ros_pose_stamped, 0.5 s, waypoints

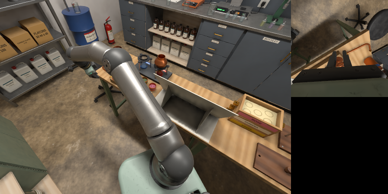R 715 211 124, 25 -22 -94, 96 15 22, 19. Base. Head -21 53. Camera 2 123 704, 56 -22 -80, -36 -93 0
pose: {position: {x: 0.7151, y: 0.2110, z: 0.1245}, orientation: {x: 0.653, y: 0.738, z: -0.001, w: 0.171}}
gripper: {position: 0.0194}
base: {forward: 0.0000, left: 0.0000, turn_left: 0.000}
head: {pan: -0.373, tilt: 0.921}

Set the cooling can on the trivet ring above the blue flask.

pose: {position: {x: 0.7803, y: 0.1236, z: 0.0517}, orientation: {x: 0.458, y: 0.823, z: -0.169, w: 0.290}}
